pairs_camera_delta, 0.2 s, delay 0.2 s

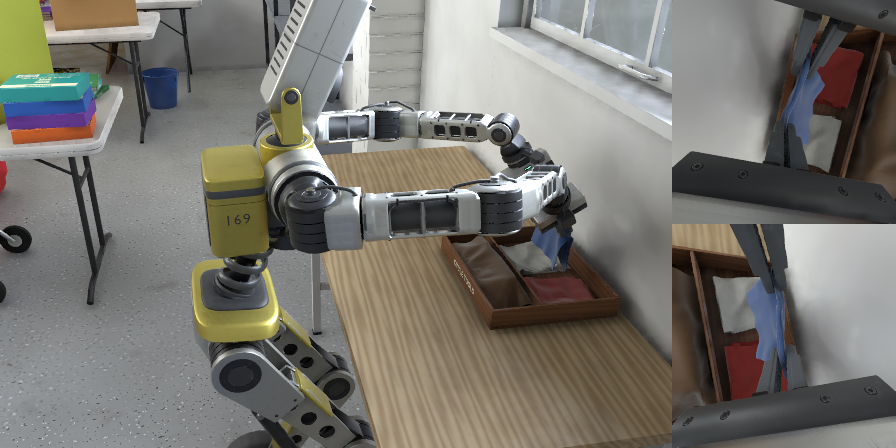R 511 12 1484, 42 48 77, 83 -54 -13, 9. L 494 -47 1554, 55 81 22, -84 53 13, 3. Base. Camera 866, 0 -89 -47

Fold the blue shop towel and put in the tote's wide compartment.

R: position x=-1 y=+0 z=+0 rotation rx=+0.0 ry=+0.0 rz=+0.1 grip=-3 | L: position x=+0 y=+0 z=+1 rotation rx=+0.2 ry=-0.1 rz=-0.1 grip=-3 | base forward=+0 left=+0 turn_left=+0.0
